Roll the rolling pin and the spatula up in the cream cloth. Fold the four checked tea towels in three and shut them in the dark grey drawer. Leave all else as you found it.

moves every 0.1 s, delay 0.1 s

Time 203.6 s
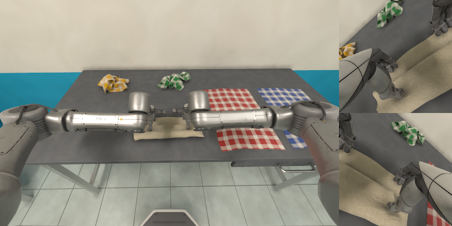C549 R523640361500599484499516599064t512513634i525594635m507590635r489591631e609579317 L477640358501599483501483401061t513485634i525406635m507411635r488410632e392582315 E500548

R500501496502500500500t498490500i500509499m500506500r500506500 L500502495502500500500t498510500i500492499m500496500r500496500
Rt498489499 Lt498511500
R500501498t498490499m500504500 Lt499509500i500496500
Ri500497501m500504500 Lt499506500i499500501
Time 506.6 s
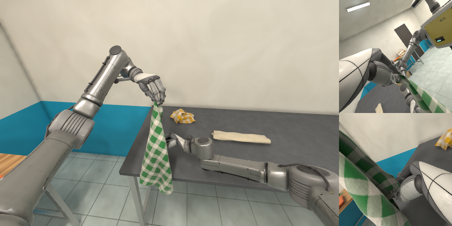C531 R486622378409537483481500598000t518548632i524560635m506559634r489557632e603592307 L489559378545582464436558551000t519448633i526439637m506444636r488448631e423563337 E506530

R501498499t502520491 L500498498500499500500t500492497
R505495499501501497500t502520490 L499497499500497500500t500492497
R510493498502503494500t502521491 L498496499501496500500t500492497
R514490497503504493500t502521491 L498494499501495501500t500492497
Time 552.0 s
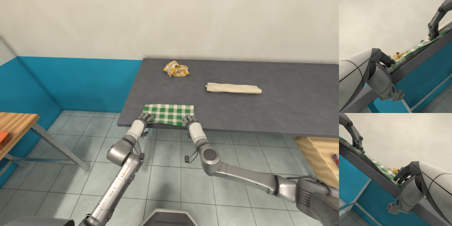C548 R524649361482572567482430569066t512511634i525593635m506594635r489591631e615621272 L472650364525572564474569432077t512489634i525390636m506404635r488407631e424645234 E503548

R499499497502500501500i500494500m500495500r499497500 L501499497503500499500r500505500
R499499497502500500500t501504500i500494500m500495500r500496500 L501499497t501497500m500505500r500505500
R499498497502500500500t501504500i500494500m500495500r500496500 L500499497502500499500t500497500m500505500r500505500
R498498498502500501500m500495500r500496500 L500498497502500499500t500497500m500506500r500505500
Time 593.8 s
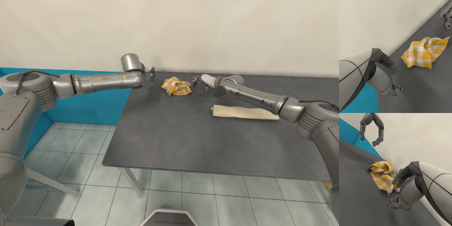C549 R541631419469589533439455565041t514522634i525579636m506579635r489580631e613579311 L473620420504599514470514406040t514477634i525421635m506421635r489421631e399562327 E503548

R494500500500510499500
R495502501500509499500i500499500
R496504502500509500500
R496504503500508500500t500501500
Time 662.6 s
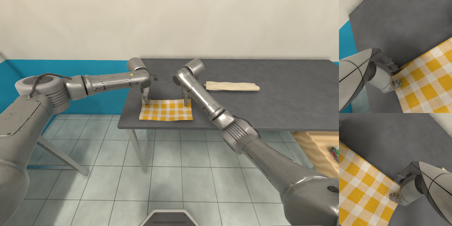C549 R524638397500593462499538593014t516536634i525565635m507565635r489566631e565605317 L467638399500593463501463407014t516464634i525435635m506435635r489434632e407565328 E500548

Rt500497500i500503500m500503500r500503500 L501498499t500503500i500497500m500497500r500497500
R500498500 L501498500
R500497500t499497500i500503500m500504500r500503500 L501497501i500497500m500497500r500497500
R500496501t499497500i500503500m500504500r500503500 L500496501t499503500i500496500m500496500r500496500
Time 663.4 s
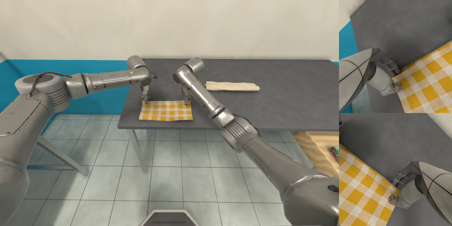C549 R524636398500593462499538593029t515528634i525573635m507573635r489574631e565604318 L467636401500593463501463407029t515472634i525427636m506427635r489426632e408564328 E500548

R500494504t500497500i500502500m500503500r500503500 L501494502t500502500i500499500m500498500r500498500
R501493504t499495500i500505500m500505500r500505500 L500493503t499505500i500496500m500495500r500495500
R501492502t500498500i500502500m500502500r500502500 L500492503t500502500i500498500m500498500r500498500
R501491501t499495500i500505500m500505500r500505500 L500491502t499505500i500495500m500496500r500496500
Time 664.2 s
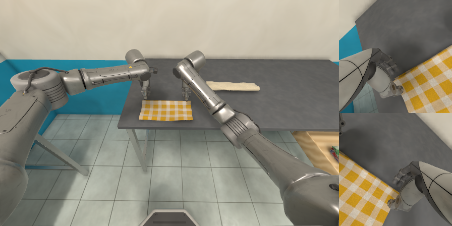C549 R523629400500594466499534594048t513519634i525583635m507583635r489583632e564601320 L466629403500594466501466406044t514479634i525419636m506419635r489419631e408561329 E500548

R500480494506500500500t500498500i500502500m500502500r500502500 L501479495506500500500t500502500i500498500m500498500r500498500e492490498
R501483495506500500500t499495500i500505500m500505500r500505500 L500482495506500500500t499504500i500496500m500496500r500496500e492491498
R501488496504500500500t499495500i500505500m500505500r500505500 L501489496505500500500t499506500i500494500m500494500r500494500
R501494498502500500500 L500495498m500494500r500494500
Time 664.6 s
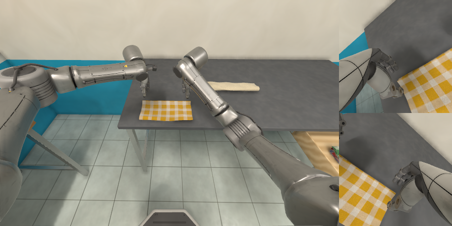C549 R523621399500597475499525597057t513515634i525587635m507588635r489588632e567603319 L466621402500597475502475403053t513483634i525415636m506415635r489414631e402557327 E500548

hold
L500499499
hold
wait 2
R499499499 L501498499
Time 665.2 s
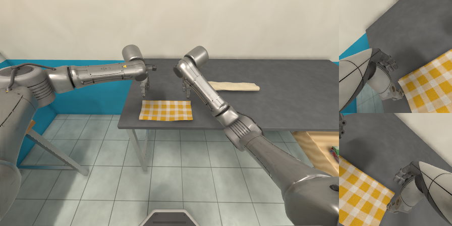C549 R524621399500597476499524597062t512512634i525590635m507590635r489591632e567603319 L467621402500597476502476403062t512488634i525410636m506410635r489410631e401557326 E500548

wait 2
L501499499
hold
R501499497501500500500t500499500i500501500m500501500r500501500 L501499497501501500500t500501500i500499500m500499500r500499500
R500499491506497501500t500497499i500503500m500503500r500503500 L501499491506503499500t499504500i500496500m500497500r500497500
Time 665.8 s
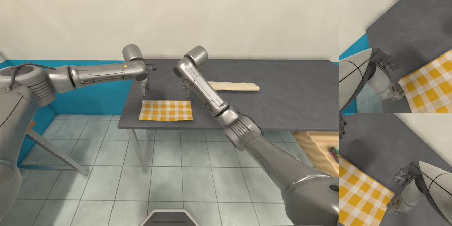C549 R523621399500597476499524597062t512512634i525590635m507590635r489591632e567603319 L467620402500597476502476403062t512488634i525410636m506410635r489409631e401557327 E500548

R499499483512494502500t500499500i500501500m500501500r500501500 L502499483512505499500t500501500i500499500m500499500r500499500
R498499475514493502500t499496500i500504500m500504500r500503500 L503499474514506498500t499503500i500497500m500497500r500497500
R498499470514494502500t500499500i500501500m500501500r500501500 L505499469514507498500
R498501468514493503500t499496500i500504500m500504500r500504500 L505501467514507498500t499506500i500494500m500494500r500494500
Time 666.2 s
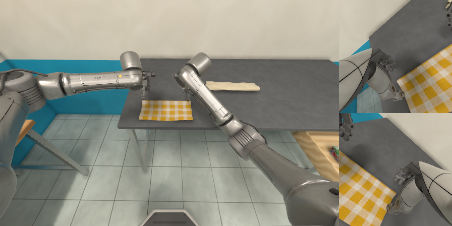C549 R523621393499600490492510599067t512509634i525593635m507593635r489593632e572611312 L468620396501600491495491401066t512490634i525408636m507408635r489407631e393559322 E500548

R497502466514493503500t500499500i500501500m500501500r500502500 L505502465514507497500t500502500i500498500m500498500r500498500e478517481
R497501465514493503500t499496500i500504500m500504500r500504500 L506502464514507497500t499504499i500496500m500496500r500496500e479518480
R498501466514493502500t500499500i500501500m500501500r500501500 L506502464514507498500m500497500r500497500e483520481
R498502468514493502500t499496500i500504500m500504500r500504500 L505502467514507498500t499506500i500494500m500494500r500494500e484522480
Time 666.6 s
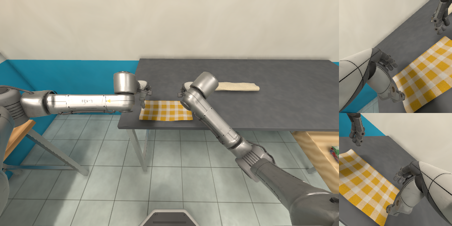C549 R521621380495599512482487598073t511506634i525596635m507596635r488597632e580623298 L470621383504599512485513402075t511494634i525403636m507403635r489403631e383566314 E500548

R499502472514493503500t500499500i500501500m500501500r500501500 L504502470514507497500t500502500i500499500m500499500r500499500e486523479
R499502477514493503500t499496500i500504500m500504500r500504500 L503502475514507497500t499503500i500497500m500497500r500497500
R499502481513494502500t499494500i500507500m500507500r500506500e517510470 L503502481513507498500t499505500i500494500m500494500r500494500
R500501489508496502500t498491500i500510500m500510500r500509500e511505482 L502502489508504499500t499508500i500492500m500492500r500492500
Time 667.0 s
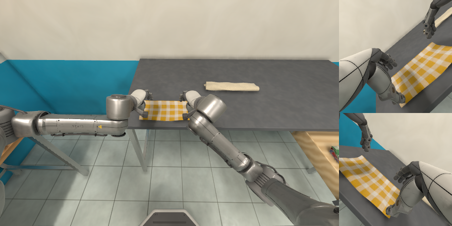C548 R520621370490594533473466590080t511503634i525599635m507599635r488600632e588631283 L472621372510594533476534409084t510499634i525399636m507399635r489399631e376576305 E500548

Rr500507500
hold
hold
hold
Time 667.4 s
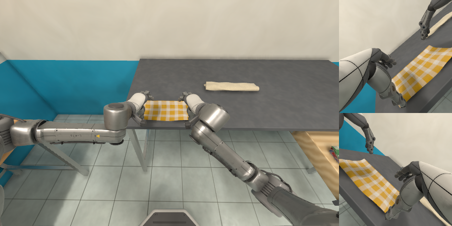C549 R520622367487591539471459586099t509494634i525609635m507609635r488609632e591633278 L472622369512591539473541413100t509507634i525391636m507391635r488391631e375579302 E500548

hold
R503510497503500501500t500498499i500501500m500501500r500502500 L498510496503500499500t500501500i500499500m500499500r500499500
R506523496506500502500m500502500 L495522494506500498500t500502500i500498500m500498500r500498500
R507532494508500503500t500497499i500502500m500502500r500502500 L493531492507500498500m500498500r500498500e496528479
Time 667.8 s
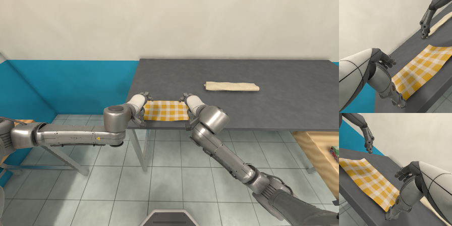C549 R521625367486590541471457585100t509493634i525610635m507609635r488610632e591634275 L472625369513590541474543414101t509508634i525390636m507391635r488390631e374581300 E500548

R508535493508500503500t500499500i499500500 L492534492507500498500t500502499i500499499m500497500r500498500e497527478
R507535494508500502500t500498500i499502500m499502500r500502500 L493534493507500498500i500497499r500498500
R506532496508500502500 L495531494506500498500
R503527497505500502500i500501500 L497526497t500501500
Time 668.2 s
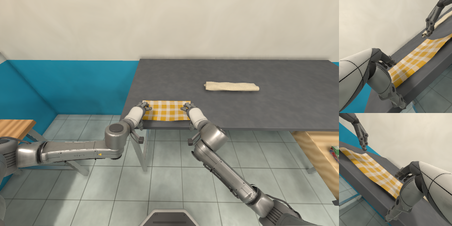C548 R524639365483584551473446580104t509490633i525612635m506612635r488612632e592639258 L469639366515585550475553419104t509510633i525390636m507388635r488387631e373593291 E500548

R501522498m500501500 L500521499
R501518499 L501517500e504509497
R501515499 L500515499e503506498
R500511499 L500511499e503505499
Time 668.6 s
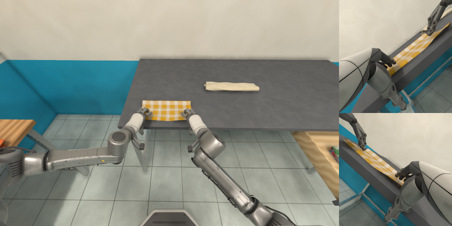C548 R524648365482582554474443578104t509490633i525612635m506613635r488613632e589642249 L468648366516584552475554420104t509510633i525389635m507388635r488387631e375600287 E500548

R500507499t500502500i500499500m500498500r500498500 L501506499501500500500t500498501i500501500m500502500r500502500e502504499
R500502499501500500500t500505501m500499500r500495500 L500503499502500500500t500495501m500501500r500504500
R501501499502500500500t500510503i500495502m500496501r500494500 L500502498502500500500t500490502i500504501m500503500r500505500
R500501498502500501500t500502500i500495501m500496500r500499500 L501501497502500499500t500499500i500499499m500503500r500502500
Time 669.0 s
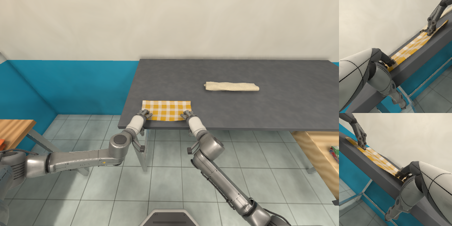C548 R524651365482582555474442577103t509493634i524612635m506612635r488610632e587643248 L468650366516583554475556421103t509507634i525389635m507388635r488390631e376602286 E500548

R500501496502500501500t500502500m500499500r500498500 L501501497502500499500t500500499m500506500r500502500
R500500496502500501500t500509501i500492502m500497500r500497500 L501501496502500500500t500502499m500505500r500502500
R499500496502500501500t500500499i500496500r500498500 L501500496502500500500m500506500r500504500
R499500496502500501500t500500499i500495500m500495500r500496500 L502499495502500499500m500506500
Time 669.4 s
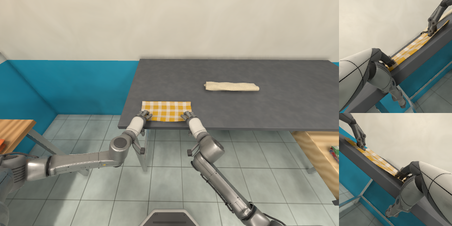C548 R524651364480579558475439575092t510501635i524609636m506609635r488607632e585643244 L469650365517581557476559423099t509506633i524391636m507391635r488393631e376604284 E500548

R500499495t500499499i500495500m500495500r500496500 L502499495502500499500t500498500m500506500r500504500
R500499496502500500500t500502499i500493500m500495500r500496500 L501499495502501499500t499503499m500501500r500501500
R499499496502500501500t501504500i500493500m500494500r500495500 L501499496502500499500t499496501i500502501m500504501r500502500
R499499496502500501500i500493500m500495500r500496500 L501499497502500500500t500499500i500497499m500503501
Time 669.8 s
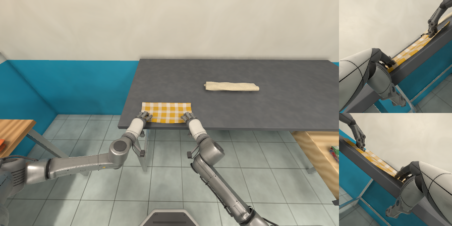C548 R523650363480577560475437573087t510501634i524604635m506605635r488603631e583644241 L469650364518578559477562425096t509506634i524393636m507395635r489397631e376605282 E500548

R500499496502500501500t501504500i501493500m500494500r500495500 L502499497503500500500t501495500i500499499m500506501r500505500
R500500497502500501500m500495500r500496500 L502499496503500499500t501494499i500503499m500505500r500505500
R500499497502500501500t501504500i500494501m500495500r500496500 L501499496502500499500t501491500i500508500m500505500r500505500
R500499496502500501500t501503500i500494501m500495500r500496500 L501499497502500499500t501492500i501509500m500505500r500505500
